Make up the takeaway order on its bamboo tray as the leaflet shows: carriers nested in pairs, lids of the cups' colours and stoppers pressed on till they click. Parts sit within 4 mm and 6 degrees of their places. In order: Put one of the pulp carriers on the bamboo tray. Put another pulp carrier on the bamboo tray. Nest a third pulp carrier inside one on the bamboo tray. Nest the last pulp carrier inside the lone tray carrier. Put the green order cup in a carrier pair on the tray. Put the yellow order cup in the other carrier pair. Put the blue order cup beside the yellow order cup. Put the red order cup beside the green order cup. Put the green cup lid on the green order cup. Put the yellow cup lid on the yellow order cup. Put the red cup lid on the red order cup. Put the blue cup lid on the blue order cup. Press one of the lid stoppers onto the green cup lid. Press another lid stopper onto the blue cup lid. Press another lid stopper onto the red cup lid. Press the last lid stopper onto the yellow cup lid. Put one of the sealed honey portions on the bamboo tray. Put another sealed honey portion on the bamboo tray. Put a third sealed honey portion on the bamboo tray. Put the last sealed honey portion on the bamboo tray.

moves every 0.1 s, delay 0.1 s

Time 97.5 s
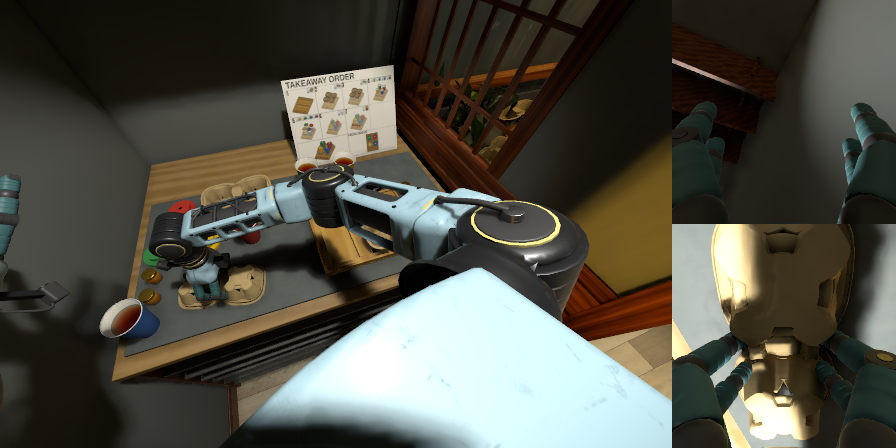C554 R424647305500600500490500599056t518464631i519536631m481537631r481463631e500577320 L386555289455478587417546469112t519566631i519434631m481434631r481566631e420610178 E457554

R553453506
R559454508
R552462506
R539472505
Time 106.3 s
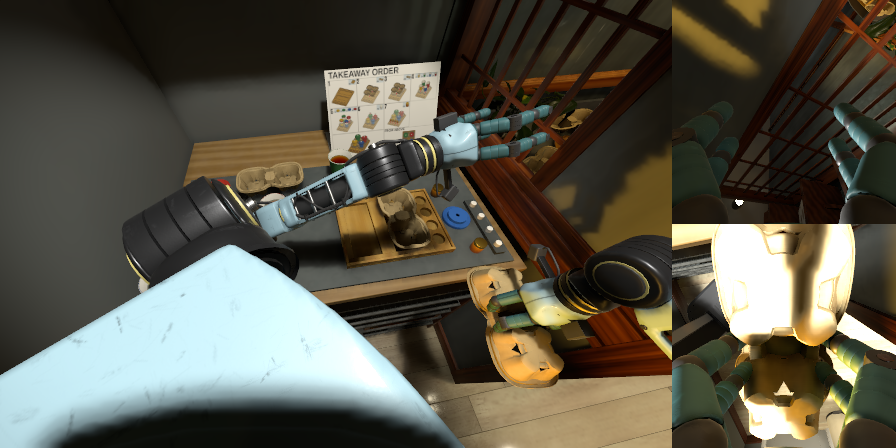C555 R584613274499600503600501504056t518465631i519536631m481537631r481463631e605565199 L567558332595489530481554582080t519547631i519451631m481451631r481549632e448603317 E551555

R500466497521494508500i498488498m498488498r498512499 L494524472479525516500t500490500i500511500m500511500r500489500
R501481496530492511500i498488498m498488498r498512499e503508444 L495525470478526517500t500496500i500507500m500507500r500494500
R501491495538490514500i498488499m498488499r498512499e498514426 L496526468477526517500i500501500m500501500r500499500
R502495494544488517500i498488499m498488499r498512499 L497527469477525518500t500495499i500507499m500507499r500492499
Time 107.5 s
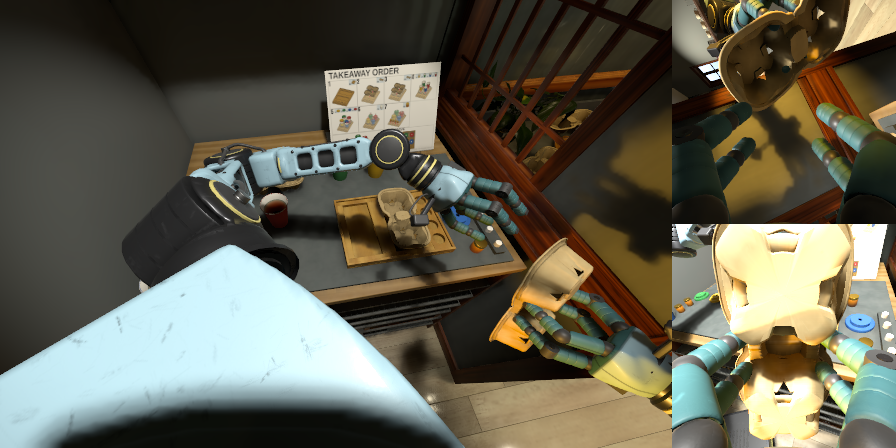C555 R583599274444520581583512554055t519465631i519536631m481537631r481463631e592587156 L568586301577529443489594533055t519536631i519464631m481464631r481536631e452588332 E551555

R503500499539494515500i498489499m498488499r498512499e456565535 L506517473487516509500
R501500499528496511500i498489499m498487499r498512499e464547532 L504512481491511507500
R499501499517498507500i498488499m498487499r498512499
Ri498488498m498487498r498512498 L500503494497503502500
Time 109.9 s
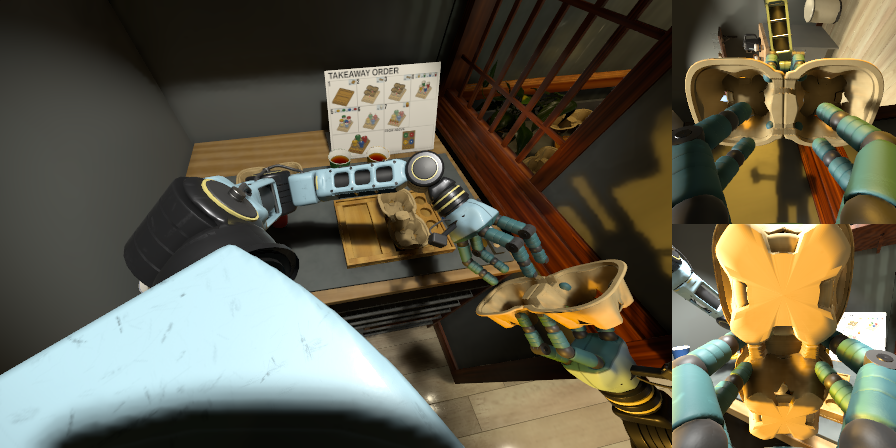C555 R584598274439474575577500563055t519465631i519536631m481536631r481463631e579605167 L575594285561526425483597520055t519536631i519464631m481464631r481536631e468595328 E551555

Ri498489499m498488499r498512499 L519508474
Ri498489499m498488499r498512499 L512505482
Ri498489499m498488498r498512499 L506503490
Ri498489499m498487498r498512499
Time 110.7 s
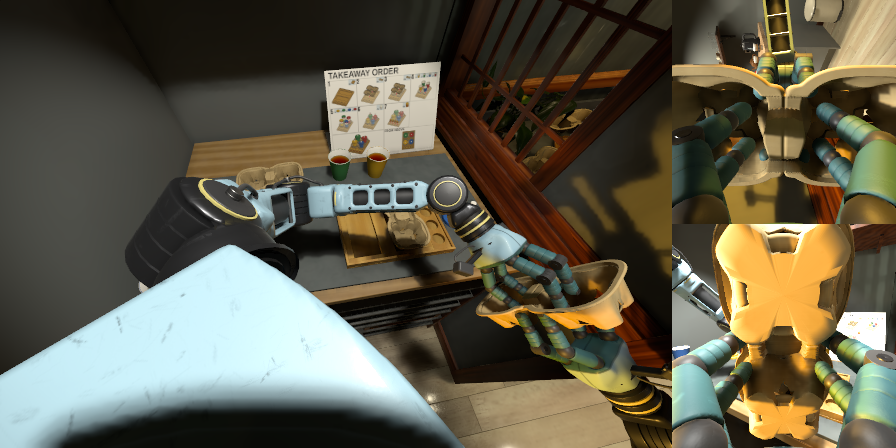C555 R584598274439474575577500563055t519465631i519536631m481536631r481463631e578605167 L582597277561526425483596520050t519533631i519467631m481467631r481534631e473597325 E551555

Ri498489499m498488498r498512499 Lt500488500i500512500m500512500r500488500
Ri498489499m498488499r498512499 Lt500496500i500505500m500505500r500495500
Ri498489499m498488499r498512499 Lt500498499i500504499m500504499r500496499
Ri498489499m498488499r498512499 Lt500494498i500509497m500509497r500492497
Ri498489499m498488499r498512499 Lt500492497i500512496m500512496r500489496
Ri498489499m498488498r498512499 Lm500511497r500489497
Ri498489499m498488498r498512499 Lm500510497
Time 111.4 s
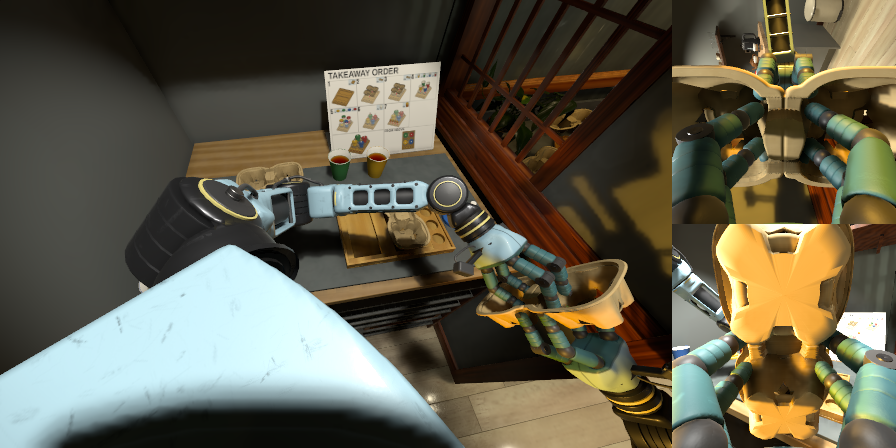C555 R584598274439474575577500563056t518464631i519536631m481537631r481462631e578605167 L582597277561526425483597520033t519525630i519476631m481476631r481525630e473597325 E551555

Ri498489499m498488498r498512499
Ri498489498m498488498r498512498
Ri498489498m498488498r498512498
Ri498489499m498488499r498512499
Ri498489499m498488498r498512499
Ri498490499m498489498r498511499
Rt500503500i499495500m499495500r499505500
Rt500499500i500501500m500501500r500499500
Rt500497500i500503500m500503500r500497500
Rt500495500i500504500m500504500r500495500
Rt500486500i500513500m500513500r500487500
Rt500486500i500515500m500515500r500485500
Rt500491500i500510500m500510500r500491500
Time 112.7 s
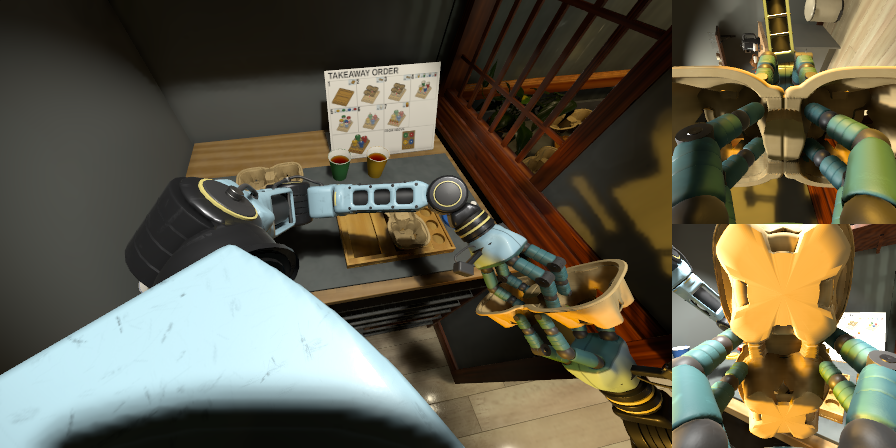C555 R584598274439474575577500563078t518452631i519546631m481547631r481452631e578605167 L582597277561526425483597520033t519525630i519475631m481476631r481525630e473597325 E551555

Rm500503500r500498500
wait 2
R502501495e499502501 L496498504e498496504
R507503489e495504500 L491496510
R516507478e496502495 L480498522504502502500
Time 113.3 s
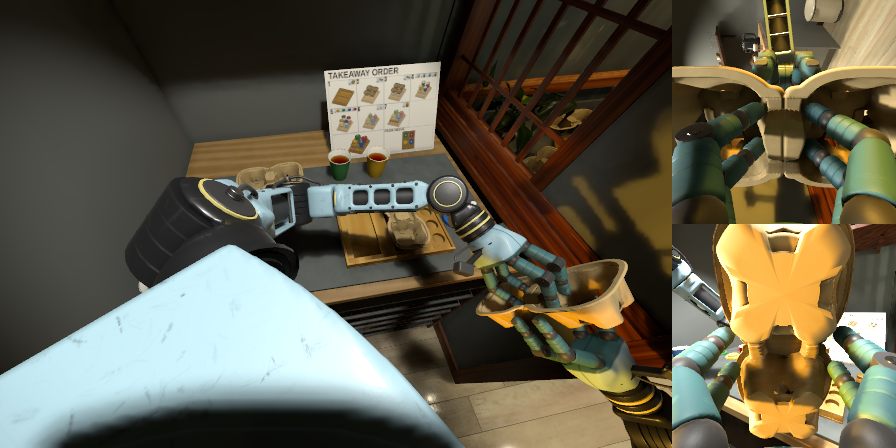C555 R584598273439474575577500563085t518450631i519550631m481551631r481449631e578605167 L581596277561526425483597520033t519525630i519475631m481476631r481525630e472597326 E551555

R526510466e497500492 L469502534509504504500
R531504457504503498500e492501488 L458510546517507508500
R531492453509508497500e485503484 L451518553524509511500
R522470456517515494500e472510483 L447524557529511513500
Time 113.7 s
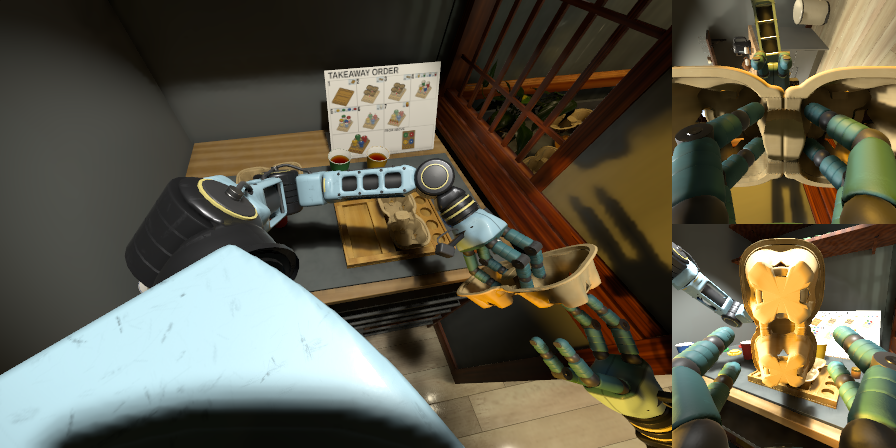C555 R592600263440473575579498562085t518450631i519550631m481551631r481449631e575605163 L572598288557537427479593531033t519525630i519475631m481476631r481525630e464590332 E551555

R513449462524521492500e457518488 L445527558531512514500
R505433468530526489500e448523497 L444529559532513515500
R500425472533530489500e447523506 L444530559533513515500
R498421474534531489500e450521514 L444530560533513515500
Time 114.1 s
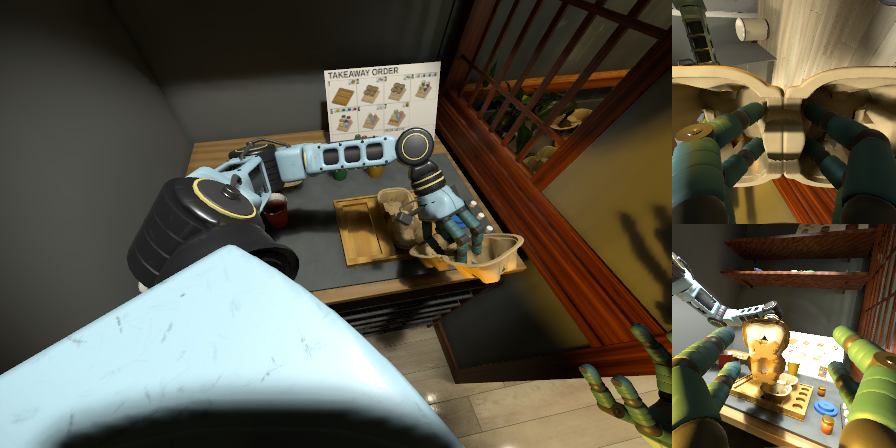C555 R597584252454458579589478540085t518450631i519550631m481550631r481449631e562611160 L555607306540567438473574562033t519525630i519475631m481476631r481525630e455580337 E551555

R497420475535531489500e455519523 L444530559533513516500
R497419476536531489500e458520542 L444531559534513516500
R496419476536531488500e463518555 L445531558534513516500
R496419477536531488500e472514562 L446530556533512515500
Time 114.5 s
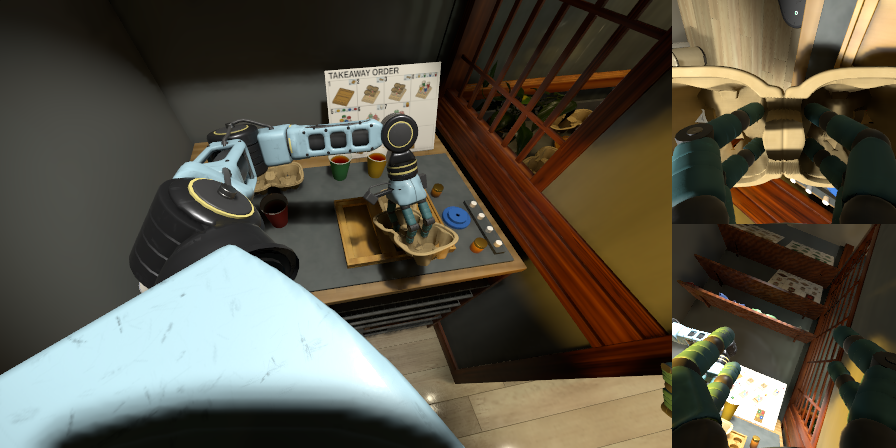C555 R597559245473435571591459497085t518450631i519550631m481550631r481449631e548617169 L537618325521590462474543587033t519525630i519475631m481476631r481525630e449573339 E551555

R496419477535531489500e482508564 L448529554531512515500
R497421478534530489500e492503565 L456524544526510512500
R497425479533529490500e501498565 L467518533520508510500
R497438482528524492500 L480510520514505506500
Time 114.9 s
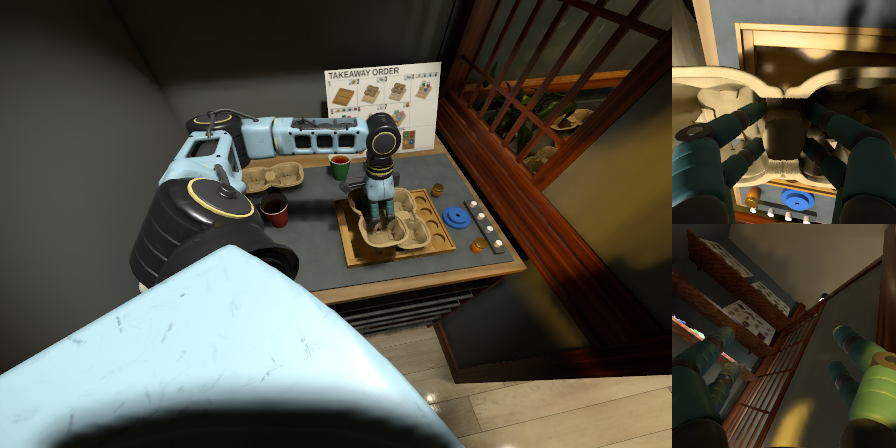C555 R597533238484415550577457453085t518450631i519550631m481550631r481450631e545619188 L522627342504599490481511598033t519525630i519475631m481476631r481525630e443568338 E551555

R498453485521518494500 L490505510
R498470490514511497500
R499484493 L498500500
hold
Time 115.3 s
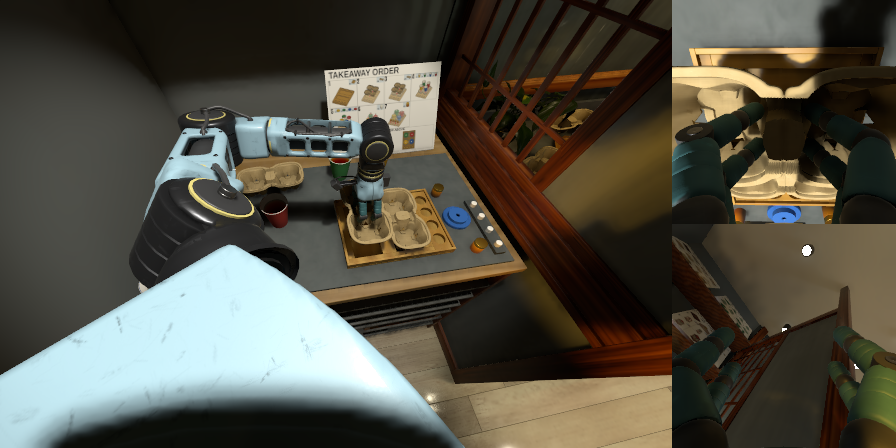C555 R596519234486407533564466431085t518450631i519550631m481550631r481450631e546617199 L518629346500600499484501599033t519525630i519475631m481476631r481525630e442568337 E551555

hold
hold
hold
hold
hold
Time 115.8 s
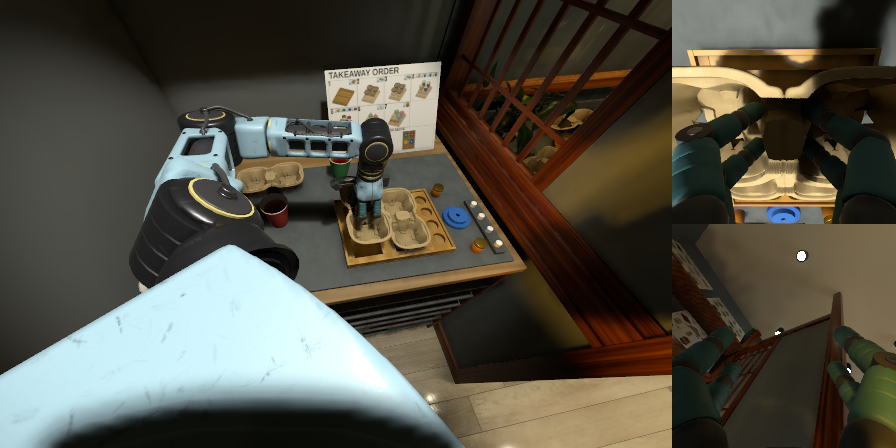C555 R596518233486406532563467429085t518450631i519550631m481550631r481450631e546617200 L518629346500600499484501599033t519525630i519475631m481476631r481525630e442568338 E551555

R500499497 L500499498
L501499497
hold
R500500497
hold
R500500498
L499499499
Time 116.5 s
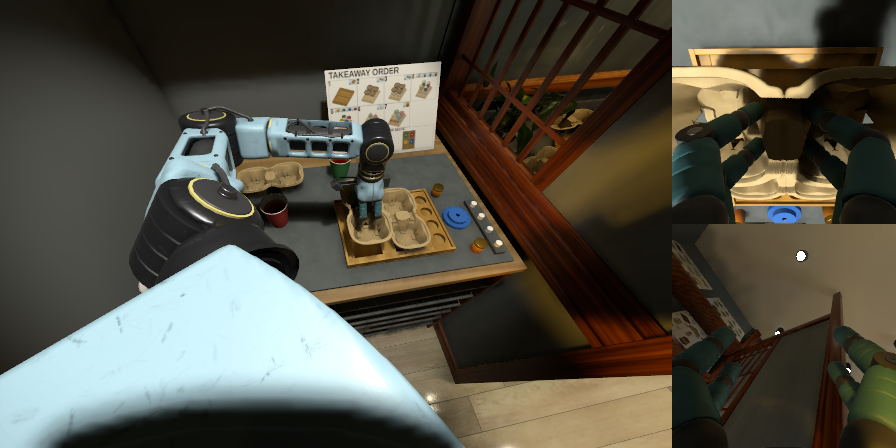C555 R596518233486406532563467429085t518450631i519550631m481550631r481450631e546617200 L518629346500600499484501599033t519525630i519475631m481476631r481525630e442568338 E551555

hold
L499504499
L499510500500499500500
L499522500
L499533499
L499536499
